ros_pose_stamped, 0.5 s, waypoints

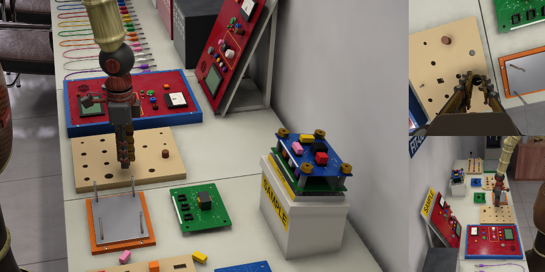R 511 -52 887, 1 0 -100, 5 -100 0, 21. Base. Camera 736 -1279 1744, -2 84 -54, 100 3 1
pose: {position: {x: 0.5109, y: -0.0522, z: 0.8874}, orientation: {x: 1.000, y: 0.026, z: 0.004, w: 0.001}}
gripper: {position: 0.0212}
base: {forward: 0.0000, left: 0.0000, turn_left: 0.000}

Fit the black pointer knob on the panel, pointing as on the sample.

pose: {position: {x: 0.5032, y: 0.0217, z: 0.9114}, orientation: {x: 0.980, y: 0.201, z: 0.000, w: 0.001}}
gripper: {position: 0.0000}
base: {forward: -0.0001, left: 0.0001, turn_left: 0.000}
